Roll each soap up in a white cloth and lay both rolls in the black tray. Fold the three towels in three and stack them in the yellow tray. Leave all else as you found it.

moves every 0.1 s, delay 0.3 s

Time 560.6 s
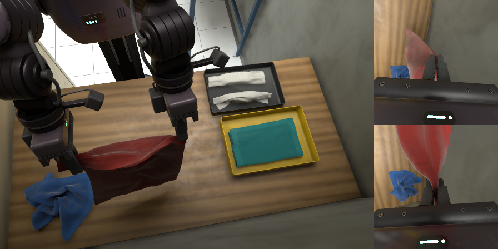C571 R455631272511588455528453416007e379569334 L507626288512589455527454416004e534565387

hold
R500498502
hold
hold
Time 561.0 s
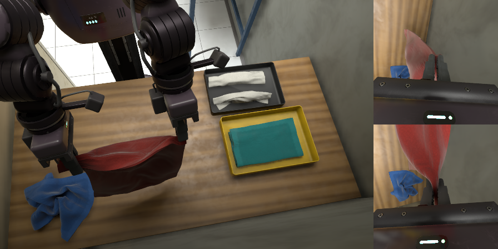C571 R455631271511588455528453416007e379569334 L508626288512589455527454416004e534565387

hold
hold
hold
hold
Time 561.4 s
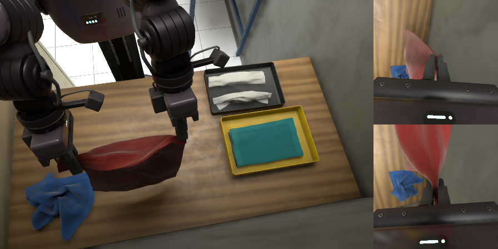C571 R455631272512588455528453416007e379569334 L508626288512589455527454416004e534565387

hold
hold
hold
hold
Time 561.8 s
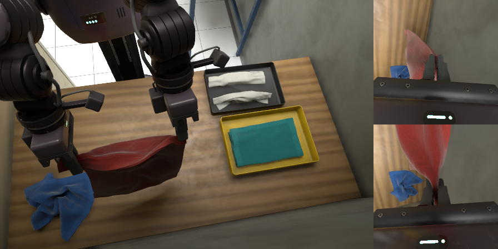C571 R455631272511588455528453416007e379569334 L508626288512589455527454416004e534565387

hold
hold
hold
hold
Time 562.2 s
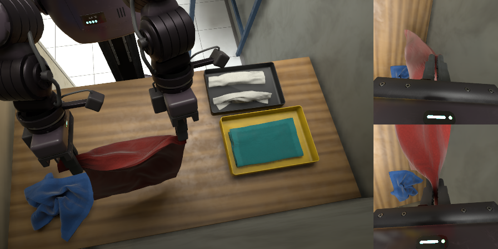C571 R455631272512588455528453416007e379569334 L508626288512589455527454416004e534565387

hold
hold
hold
hold
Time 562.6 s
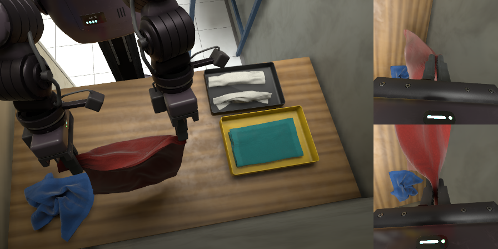C571 R455631272512588455528453416007e379569334 L508626288512589455527454416004e534565387

hold
hold
hold
hold
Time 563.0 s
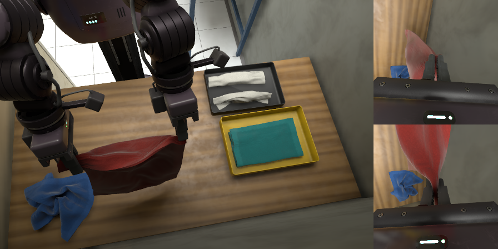C571 R455631272512588455528453416007e379569334 L508626288512589455527454416004e534565387

hold
hold
hold
R500500499 L501499499499500500500
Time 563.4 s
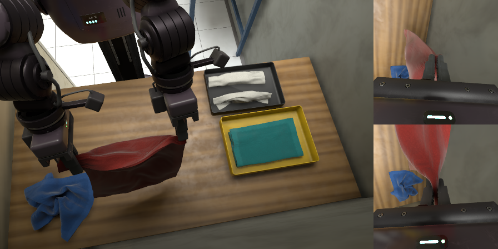C571 R455631272512588455528453416007e379569334 L508626288512589455527454416004e534565387

R501500497498500499500 L502499496498500499500
R502501492497501499500 L503500491497501499500
R503502488496501498500 L504500487496501498500
R504503484495501498500 L506499483495501498500
R504503482494502497500 L507499481495502498500
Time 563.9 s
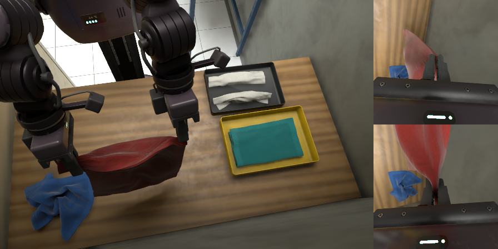C571 R455631271512588454528452417007e379569333 L508626287512588454527452416004e534565387

R504503482494502497500 L507499480494502498500
R504503482494501498500 L507499481494501497500
R504503482494501498500 L507498481494501497500
R504503483495501497500 L506498481494501498500
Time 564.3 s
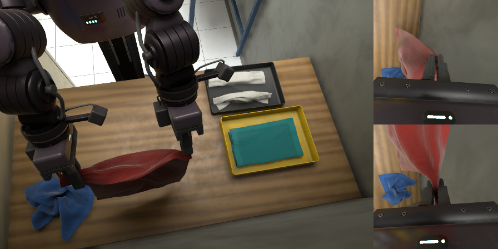C571 R457633263513584448524446419007e380571331 L510626279513585448524447419004e534567384

R504502484495501497500 L506499483495501498500
R503502487496501498500e506502496 L505499486496501498500
R502501491497501498500 L503499490497501498500
R501499496497500499500 L503499495
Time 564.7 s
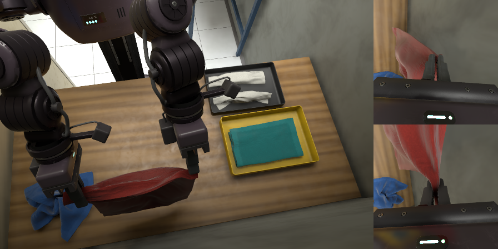C571 R459635254515579441521439424007e382574327 L514626269515579441521439424004e533569379

R500499499 L501498499498500500500
hold
hold
hold
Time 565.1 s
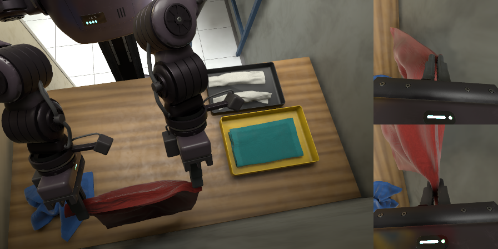C571 R460636250516576438519435426007e382574327 L515626264516577438519436426004e533569378

hold
hold
hold
hold
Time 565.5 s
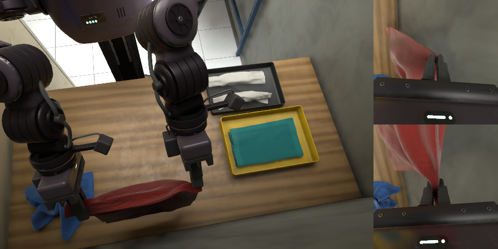C571 R460635250516576437519435426007e382574327 L515626264516576437520435426004e533569378

hold
hold
hold
hold
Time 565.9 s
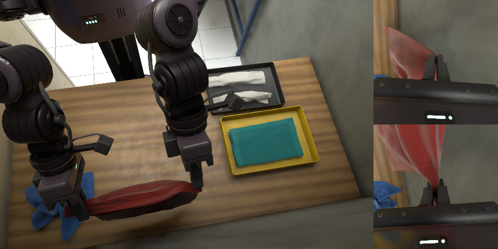C571 R460635249516576438519435426007e382574327 L515626264516576437520435426004e533569378

hold
hold
hold
hold
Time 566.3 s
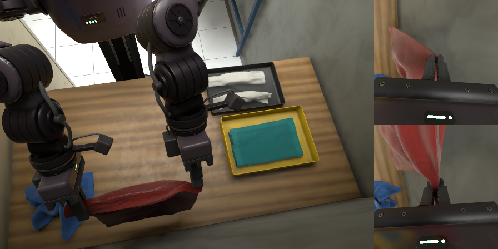C571 R460635250516576438519435426007e382574327 L515626264516576437520435426004e533569378

hold
hold
hold
hold
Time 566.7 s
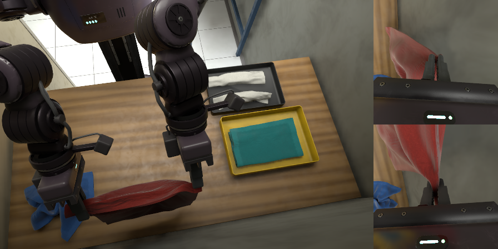C571 R460635250516576438519435426007e382574327 L515626264516576437520435426004e533569378

hold
hold
hold
hold
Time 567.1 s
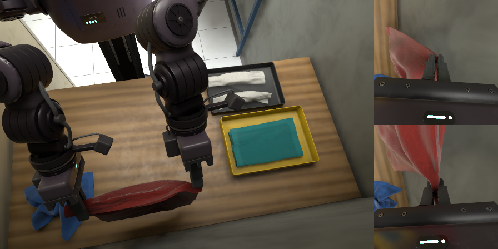C571 R460635250516576438519435426007e382574327 L515626264516576437520435426004e533569378

hold
hold
hold
hold
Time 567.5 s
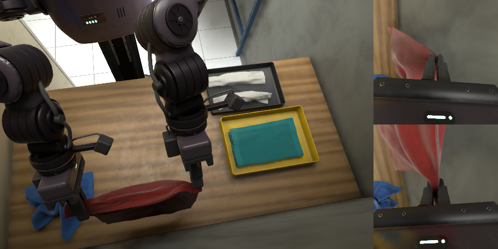C571 R460635250516576438519435426007e382574327 L515626264516576437520435426004e533569378

hold
hold
hold
hold
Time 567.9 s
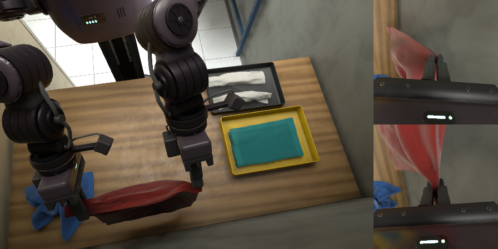C571 R460635250516576438519435426007e382574327 L515626264516576437520435426004e533569378

hold
hold
R499503503500500500500 L500502503501500500500
R499508505501500500500 L499506505502500500500
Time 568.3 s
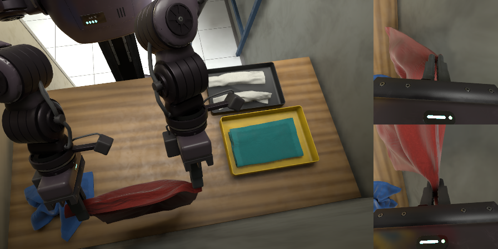C571 R460635250516576438519435426007e382574327 L515626264516576437520435426004e533569378

R498514508503500500500 L499512508503500500500
R497520512504501501500 L498517512504500500500
R496524517505501502500 L497520517505500501500
R495525521506500502500 L495522521506500502500
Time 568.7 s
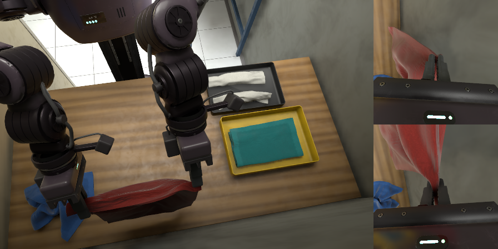C571 R460638251516577439520437425007e382574327 L515628265516578439520437425004e533570378

R493524525506500501500e497504497 L494522525507500502500e503501502
R492523527506500501500 L493521528507500501500
R492522528507500502500 L492520529506500501500
R492522528507500502500 L492521528506500502500
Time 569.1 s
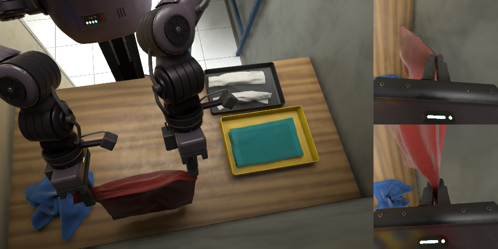C571 R458649258514583445521444420007e381577325 L513638272514583446521444420004e535571378

R492522528507500502500 L493521528507500502500
R492521528507500502500 L493521528507500502500
R492521528506500502500e500503498 L493522528507500502500
R492521529506500502500 L492521529507500502500
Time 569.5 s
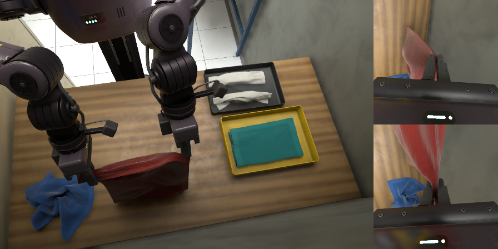C571 R454660272512588455522453414007e377579324 L510648286512588455522453414004e539571381

R492521529507500502500 L492521529506500502500
R492522528507500502500 L493521528506500502500
R493522528506500502500 L493522528507500502500
R493522527506500502500 L493522527507500501500e503504497
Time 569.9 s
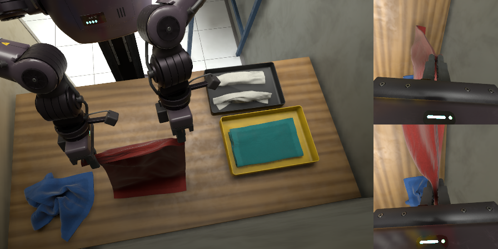C571 R452669282510592462523461411007e376580323 L507657297510592463523461411004e542573382

R492523527506500502500 L492523527506500501500e502504497
R492523527506500501500e502507495 L492523527506500502500e504505496
R493524526506500501500e503507494 L493523527506500502500
R493524526506500502500 L493523527506500501500
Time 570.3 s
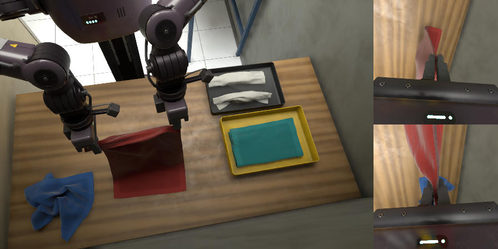C571 R448681296507596472524471407007e376584320 L504669310508596472524471407004e545575382

R492524527506500502500 L493524526506500501500
R492523526506500501500 L493524526505500502500
R493523526506500501500 L492523526505500502500
R493524527506500502500 L492523526506500502500
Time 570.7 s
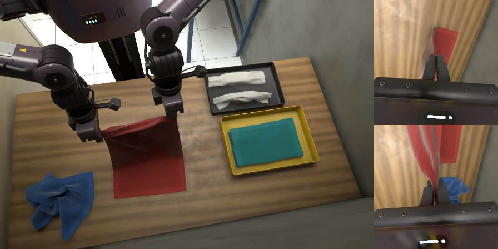C571 R445692307505598480525479405007e377588318 L501679321506598481525480405004e547578380

R493524526506500502500e510510492 L493523526506500502500
R493524526506500502500 L493523527506500501500
R493523526505500501500 L493523527505501501500
R492523526505500501500e502527489 L493523526505500502500e500510490
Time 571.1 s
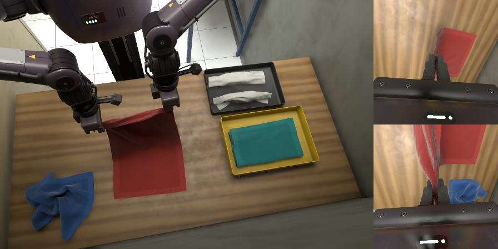C571 R442703318503599489525488404007e380593314 L498690333503599489525488404004e548582377

R492521524505500502500e501527489 L493521523505500502500
R494517520505500501500 L494517520505500501500
R496512514503500501500 L496512515
R497507509502500501500e500512496 L498507509502500501500
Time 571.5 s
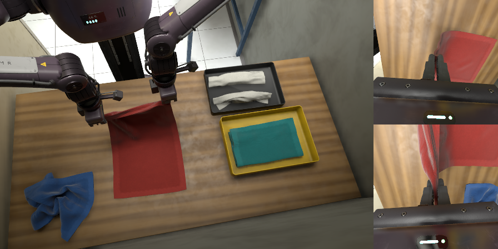C571 R439713329501600496525496403007e382602309 L495700343501600496525496403004e548587372

R499503505 L499503505
hold
hold
hold
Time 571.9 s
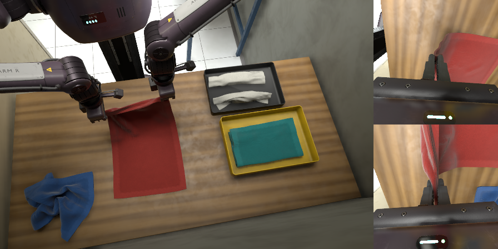C571 R438717333500600499525499403007e382607308 L494704348500600500525500403004e548589370

R499499501501500500500
L500500501
L500500500
R500500501
hold
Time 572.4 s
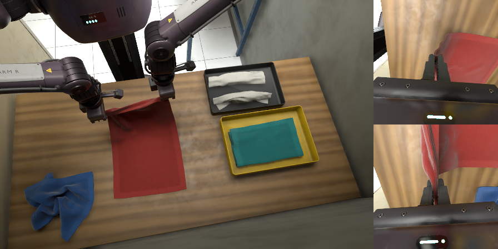C571 R438717333500600500525500403007e382607308 L494704348500600500525500403004e548589370

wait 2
R499502503 L500501503
R499505506 L500502504501501500500
R499509509500502500500 L501504506501502500500
R499513513500503500500 L501506509500503500500e506510499
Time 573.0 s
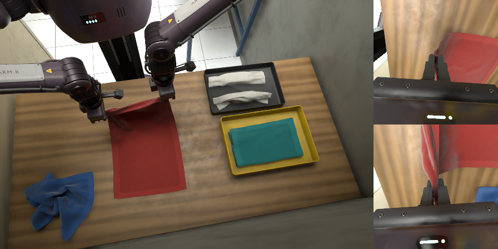C571 R438717333500600500525500403007e382607308 L494705347500600500525500403004e548589370

R499516516500503501500 L502508512500503500500e511518499
R500519518500503501500 L502510512500503500500e512520499
R500520517500504500500 L503510510500504500500e510518499
R499520515499504499500 L503510508499504499500e507515498
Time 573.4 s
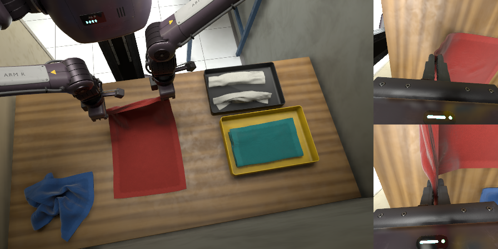C571 R438722338500600500522500402007e387612306 L494707350500600500522500402004e551593369

R499519510496502499500 L503510502497503499500e506514499
R499518505493502499500e517522499 L504511496495502499500e506515499
R500515498490502499500e514526499 L506512488493501498500e507518498
R501513494488501499500e516522501 L506513482492500498500e507522498
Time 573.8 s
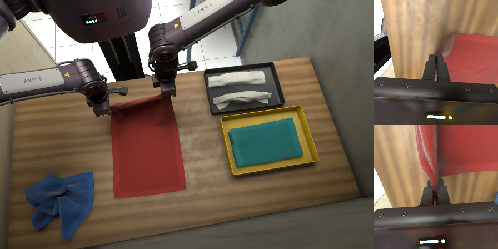C571 R439731344501600498517498402007e395620305 L495712354500600499517499401004e554601369

R500510492488500498500 L506514480491500498500e507523499
R500507491488500498500 L506515480491500498500e504519498
R499505492489500499500 L506516480491500497500
R499505492489500499500 L505516480491500497500
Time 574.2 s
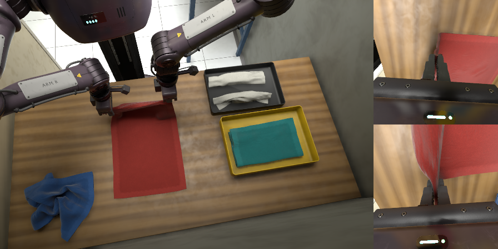C571 R440737344502599485516485402007e400628304 L497717349501600490516490402004e557607368

R499505491490500499500 L505517480492500498500e502519498
R499504492491500499500 L505518480492500498500e505525502
R499504492491500499500e521507507 L505519481493499498500e504521501
R499504493491500499500e524505509 L505518482493499499500e503520501
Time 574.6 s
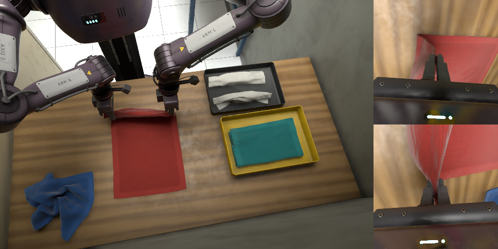C571 R440740339505595468515468407007e411633306 L499725339504597477515476404004e557617366

R499504493492500499500e519506507 L504516483494500498500e503522503
R498503494493500499500 L504514486495500498500
R497501496495500499500 L504510489496499499500
R496501498497500500500 L503506492497499499500
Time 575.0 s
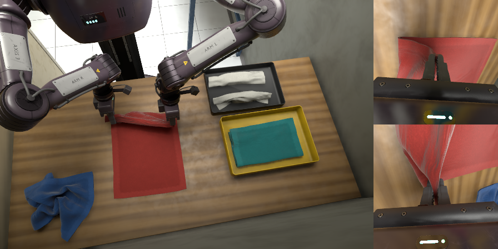C571 R441742336507590456515456412007e420636309 L500734331504595468515468406004e559627367

hold
L503500498
hold
R497499501
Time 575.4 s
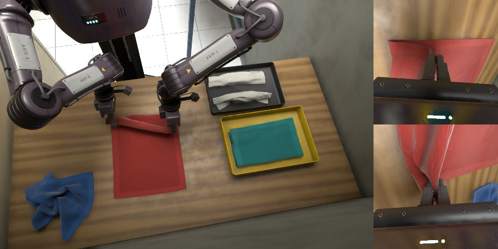C571 R442743334508587451514451414007e422639310 L500738328504593464514464408004e559630367

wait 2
R496500500501500500500
R496501500503500501500 L502500499500499498500
R495502500506500502500 L501502499501499499500
R495503500508500502500e469490488 L501503499502499499500
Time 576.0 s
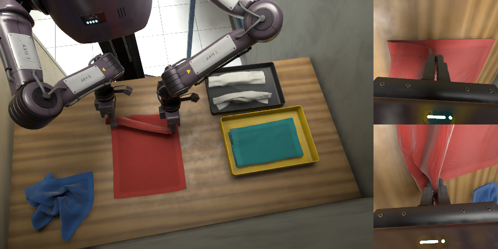C571 R442743334508587451514451414007e422639310 L500738328504593464514464408004e559630367

R496504499511500502500e456493488 L501504500503499499500
R496504499513500502500e451495490 L501505501504499499500
R497503500512500502500e456500494 L500505501504499499500
R498503500510500502500e464504497 L500504500503499499500
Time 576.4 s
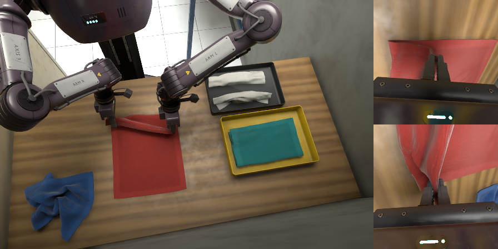C571 R441744334506592460515460410007e410635306 L500740328505594467515467407004e557631366

R498503500508500501500e471504499 L501503500502499499500
R498501500505500501500
Re490503500 L501500500
R498499501501500500500 L501500500500500500500
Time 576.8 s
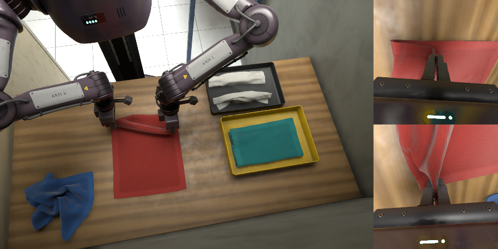C571 R441746333503597476515475404007e395637305 L500742328505596473515472405004e556632364

hold
hold
R498499500500500500525
hold
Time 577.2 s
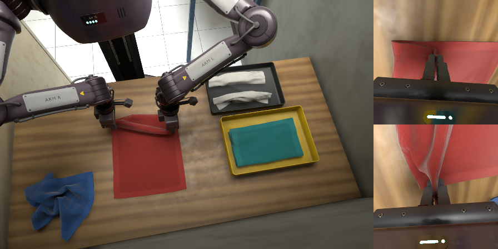C571 R441747333503598479515478404007e392638305 L500742329505596473515473405004e556632364

hold
hold
hold
hold
hold
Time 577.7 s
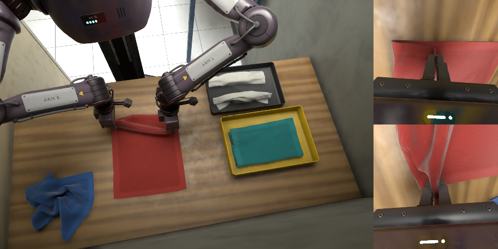C571 R440747333503598479515478404024e392637305 L500742329505596473515473405004e556632364

hold
hold
R500500501
hold
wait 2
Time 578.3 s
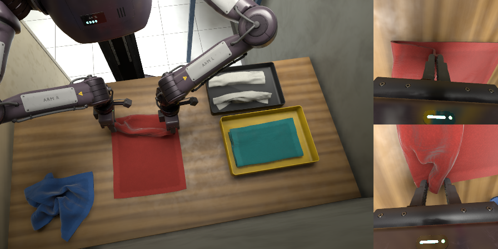C571 R440747333503598479515478403032e392637305 L500742328505596473515473405004e556632364

L500499501
hold
R500500500
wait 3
R500499501501500501500
R500499501503499501500e491502500
R500498501505499501500e486503501
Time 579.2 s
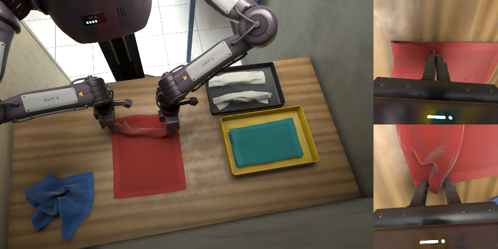C571 R440747333503598479515478403032e392637305 L500742328505596473515473405004e556632364

R499499502507500501500
R500499502509500501500
R500498502509500501500
R500498501506500501500
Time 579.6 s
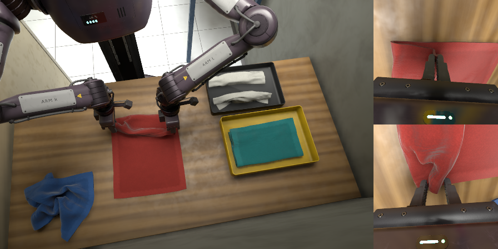C571 R441746333502599485516484403032e388638305 L500742328505596473515473405004e556632364

R500498501503500501500
R500499501502500500500
hold
hold
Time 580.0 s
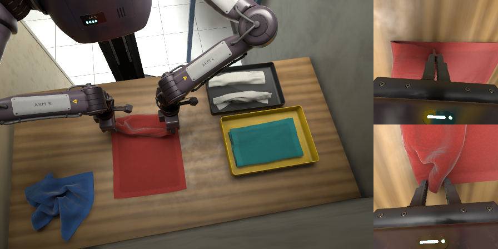C571 R441746333501600495516495401032e385637306 L500742328505596473515473405004e556632364

hold
R500499501499500500468
hold
hold
